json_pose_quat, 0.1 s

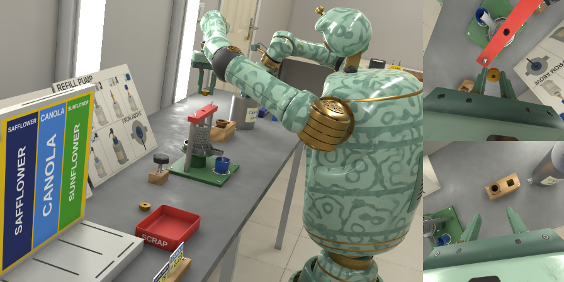R 514 -289 213, 42 -2 -91, -5 -100 0, 56. L 573 -52 237, -1 0 -100, 82 57 -1, 27. Base. Camera -173 1468 639, 40 -86 -32, -88 -46 15
{"right": {"position": [0.514, -0.289, 0.213], "rotation": [0.007, 0.976, -0.024, 0.217], "gripper": 0.056}, "left": {"position": [0.573, -0.052, 0.237], "rotation": [0.005, -0.465, -0.885, 0.001], "gripper": 0.027}, "base": [0.000, 0.000, 0.000]}

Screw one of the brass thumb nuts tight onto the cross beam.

{"right": {"position": [0.514, -0.288, 0.213]}, "left": {"position": [0.567, -0.072, 0.236], "rotation": [0.004, -0.455, -0.890, -0.001], "gripper": 0.017}}
